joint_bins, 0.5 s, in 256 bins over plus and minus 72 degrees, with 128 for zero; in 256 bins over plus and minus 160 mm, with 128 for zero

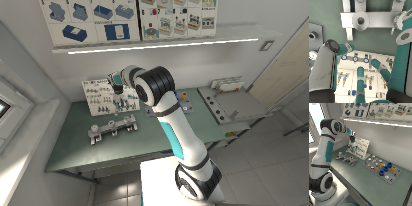R joints -30 39 83 1 58 -17, 595 311 158, 0 1 -100, 69 72 1, 53, tips 0 -35 147, 113 -37 129, 20 28 147, -20 28 147, -113 -37 129. Torso joints 713. Base. Camera 19 175 817, 65 -12 -75, -18 -98 0

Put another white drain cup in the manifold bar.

148 130 123 128 131 113 86 128 128 128 128 128 128 128 128 128 128 128 128 128 128 128 128 128 128 128
